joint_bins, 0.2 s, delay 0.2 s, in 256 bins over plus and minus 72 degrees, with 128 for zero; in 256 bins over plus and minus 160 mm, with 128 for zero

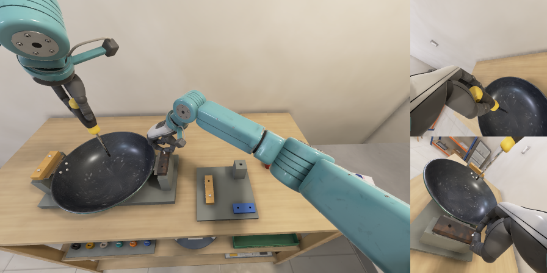R joints 69 -1 -64 68 61 -65 -13, 517 118 132, 0 0 -100, 33 94 0, 0, tips 17 35 106, 19 54 108, 7 44 67. L joints 143 41 -125 115 86 -91 114, 479 270 334, 0 0 -100, -63 -77 0, 23, tips 15 -26 124, 23 -64 126, 6 -63 125. Torso joints 319. Base. Head -3 46. Camera 145 -4 576, 70 -4 -72, -5 -100 0

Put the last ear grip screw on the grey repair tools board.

125 137 129 142 128 125 132 0 128 128 128 128 128 128 128 128 129 128 128 128 128 128 128 128 20 128 128 128 128 128 128 128 128 128 128 128 128 128 128 128
